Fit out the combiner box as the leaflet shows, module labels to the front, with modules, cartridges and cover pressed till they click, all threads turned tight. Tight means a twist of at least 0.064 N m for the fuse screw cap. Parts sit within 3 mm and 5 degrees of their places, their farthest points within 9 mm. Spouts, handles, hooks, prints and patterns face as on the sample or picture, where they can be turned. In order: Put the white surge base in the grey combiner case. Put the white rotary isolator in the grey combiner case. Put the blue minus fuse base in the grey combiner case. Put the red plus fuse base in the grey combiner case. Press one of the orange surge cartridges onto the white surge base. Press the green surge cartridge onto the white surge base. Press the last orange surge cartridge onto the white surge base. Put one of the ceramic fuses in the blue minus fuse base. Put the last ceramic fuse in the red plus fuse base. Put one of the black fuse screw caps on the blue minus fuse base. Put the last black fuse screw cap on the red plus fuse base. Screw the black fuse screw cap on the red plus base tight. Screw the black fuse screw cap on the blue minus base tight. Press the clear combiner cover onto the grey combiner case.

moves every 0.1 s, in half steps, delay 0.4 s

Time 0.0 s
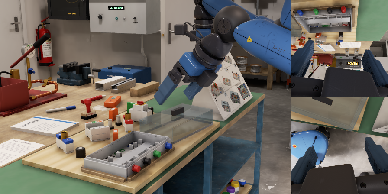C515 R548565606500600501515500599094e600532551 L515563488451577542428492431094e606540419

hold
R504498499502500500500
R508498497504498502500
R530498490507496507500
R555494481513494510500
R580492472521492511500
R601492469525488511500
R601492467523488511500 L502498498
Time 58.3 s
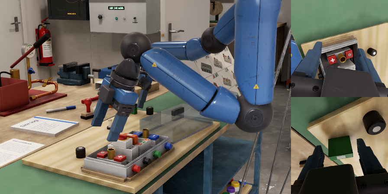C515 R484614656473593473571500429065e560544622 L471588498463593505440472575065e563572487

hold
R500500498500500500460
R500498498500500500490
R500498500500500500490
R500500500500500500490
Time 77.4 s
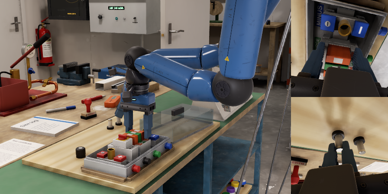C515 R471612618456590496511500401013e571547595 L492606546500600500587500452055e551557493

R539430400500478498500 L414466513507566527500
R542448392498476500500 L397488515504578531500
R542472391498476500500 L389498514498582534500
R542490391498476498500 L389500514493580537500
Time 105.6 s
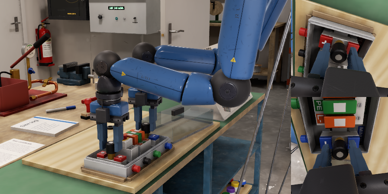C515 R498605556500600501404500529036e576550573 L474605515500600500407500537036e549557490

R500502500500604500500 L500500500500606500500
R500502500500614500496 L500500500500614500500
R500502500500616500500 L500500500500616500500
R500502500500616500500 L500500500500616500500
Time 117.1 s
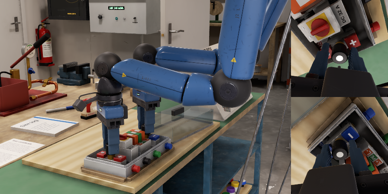C515 R498606555499600500545500411037e576550573 L474606515500600500537500407039e550557490

R502472502500498502500 L500478498
R505444511499496506500 L497452494500498502500
R513424524496494512500 L488432484501494508500
R530430550496488516500 L474430464502488516500
R549454577496480516497 L459440442501480524500
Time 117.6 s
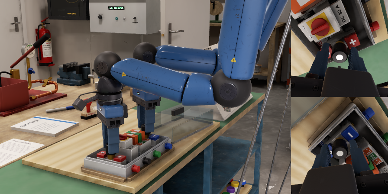C515 R498604556499600500545500411039e576550573 L474605515500600500537500407039e550557490

R562478597496474514500 L447464423502474533500
R569494610498472512500 L439484413505472537500
R570500612499472508500 L444494420506474533500
R571502610497472506500 L454498434505478527500
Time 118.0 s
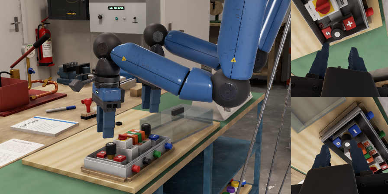C515 R501591561491600497550502413039e583553576 L471593510493600501541503409039e549557490

R564504597496474501500 L469500458504486519500
R553508577494478499500 L484500480503494510500
R534512551492486497500
R519516525495492495500
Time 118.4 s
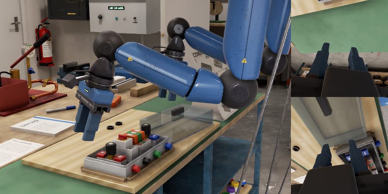C515 R517588587483598491568505427036e600557582 L458588491467594500557520420039e553557488

R507510509
hold
R500500500500500500500
hold
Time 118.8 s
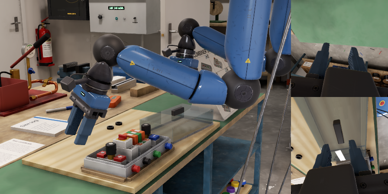C515 R527590602484597483577502437036e607557583 L455588487461592500559526423039e554557487

L500500500
R500508498
R499518496
R495534493498502500500
R491548491
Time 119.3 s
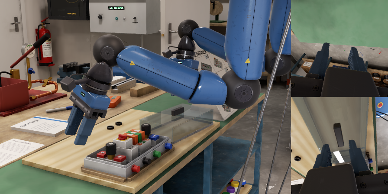C515 R527591602486597483578501438036e606557583 L455588487461592500559525423039e554557487

R493548491500500500500
R495542493
R497526496
R498512498
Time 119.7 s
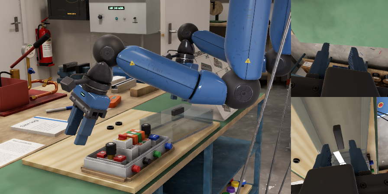C515 R527596601486597482578500437036e607557583 L455588487461592500559525423039e554557487

hold
hold
R500500500500500500464
R500500500
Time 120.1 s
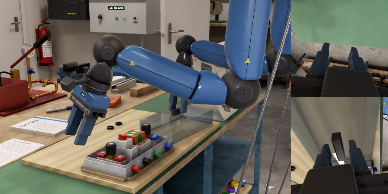C515 R525604600486597482578500437036e608557582 L455588487461592500559525423039e554557487

hold
hold
hold
hold
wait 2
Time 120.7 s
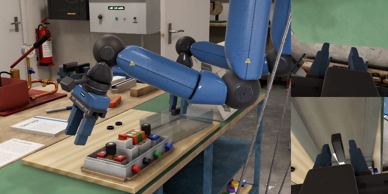C515 R525605600486597482578500437035e608557582 L455588487461592500559525423039e554557487

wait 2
R500492500
R498480498
R493452491
R487428478500500502500
R469412456499498506500
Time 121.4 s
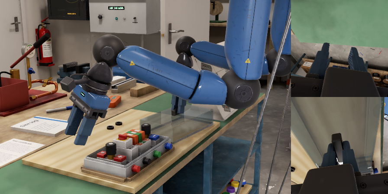C515 R525605600486597482578500437015e608557582 L455588487461592500559525423039e554557487

R454408434499494508500
R444418416499494506500
R438432403500494502500
R436456399500492500500
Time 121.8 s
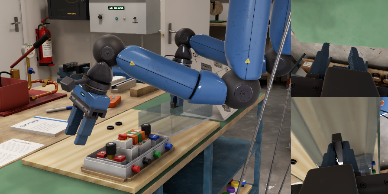C515 R524596598485597482578500437015e606557583 L455588487461592500559525423039e554557487

R438480399500492500500
R440494400500492498500
R442498402501492496500
R442502402499492496500
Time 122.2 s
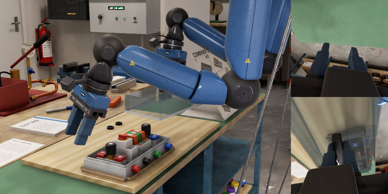C515 R514580583482597482580503440015e594556583 L455588487461592500559525423039e554557487

R444508404498492498500
R449524413500494498500
R455540426500496498500
R468550450498496500500
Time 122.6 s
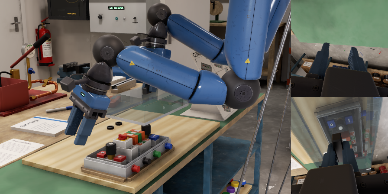C515 R499576558486597482584502445015e580552577 L455588487461592500559525423039e554557487

R482554471
R493546489
R500534500
R502522502
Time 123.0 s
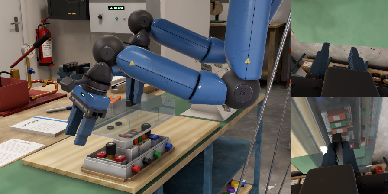C515 R488581538489598481586500449015e569546569 L454588487461592500559525423039e554557487

R500510502
R500502500
hold
hold
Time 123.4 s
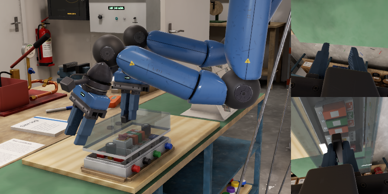C515 R485591534489597480587500450015e568545568 L455588487461592500559525423039e554557487

hold
R502500500502498500500
R502504500
R502512500
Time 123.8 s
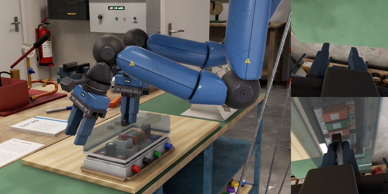C515 R485593534489597480587500450015e568545568 L454588487461592500559525423039e554557487

R502518500
R500514500
R502510500
hold
hold
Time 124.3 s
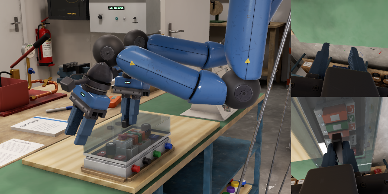C515 R486594534489598481587500451015e568545568 L455588487461592500559525423039e554557487

hold
hold
R500512502
R502522502
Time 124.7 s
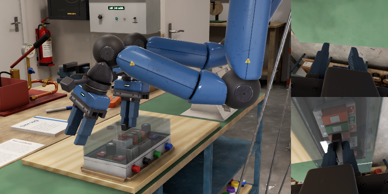C515 R485596534489597481587500450015e568545568 L455588487461592500559525423039e554557487

R502530502
R502538502
R502538500
hold
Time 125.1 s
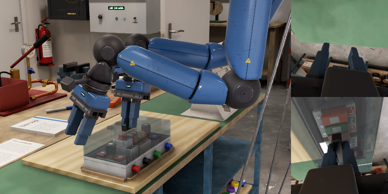C515 R485596534488597480587501450015e569546568 L455588487461592500559525423039e554557487

hold
R502524502
R502512502
R500504500
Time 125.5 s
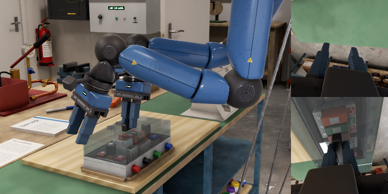C515 R486596534488597480587501450015e568545568 L456587487460592500559526423039e554557487

R500500500502498500511
hold
hold
hold
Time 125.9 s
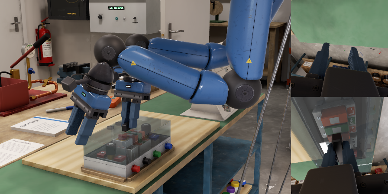C515 R486596534488597480587501450015e569546568 L455588487460592500559526423039e554557487

hold
R500498500500500500500
L500500500500500500540
R502492500 L500500500500500500540
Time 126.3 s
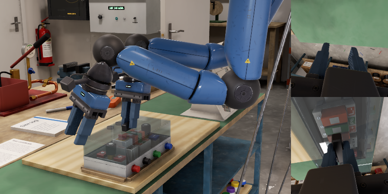C515 R486596534488597480587501450016e569546568 L455588487461592500559525423039e554557487

R504478501 L500500500500500500540
R515450506501500506500 L502500500500500500540
R531426512502502512500 L502500500500500500540
R540416517504502517500 L502498500500500500536
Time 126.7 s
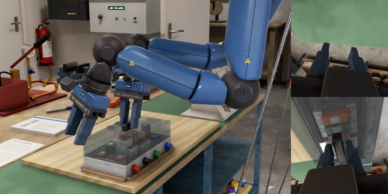C515 R485596534488597481587501451026e569546568 L454588487461592500559525423039e554557487

R542418518504502519540
R529440512502502512540
R512468504501500504540
R502488500500500500540
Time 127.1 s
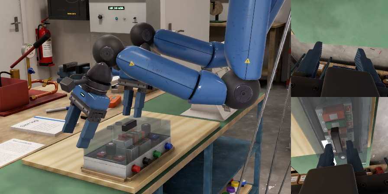C515 R488588535485597481587504451026e573548569 L454588487461592500559525423065e554557487

R500498500500500500540
R500500502500500500540
R500500500500500500528
hold
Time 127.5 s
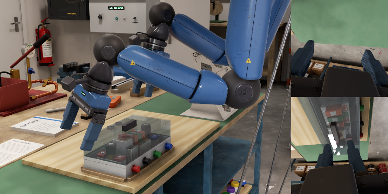C515 R495573538474595483585515450038e579551570 L455588487461592500559525423094e554557487

hold
hold
hold
hold
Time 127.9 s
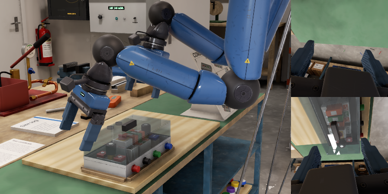C515 R495572538474595483585515450086e579551570 L455588487461592500559525423094e554557487

L500500500
hold
hold
hold
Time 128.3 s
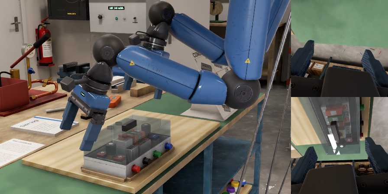C515 R495572538474595483585515450094e579551570 L455588487461592500559525423094e554557487

hold
hold
hold
hold
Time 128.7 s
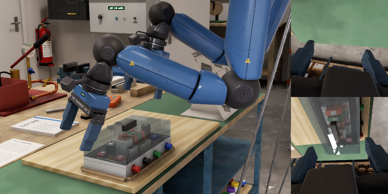C515 R495572538474595483585515450094e579551570 L455588487461592500559525423094e554557487

hold
hold
hold
hold
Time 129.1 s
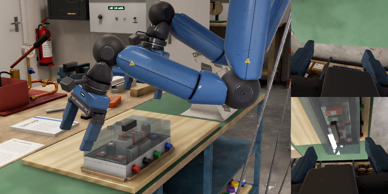C515 R495572538474595483585515450094e579551570 L455588487461592500559525423094e554557487

done
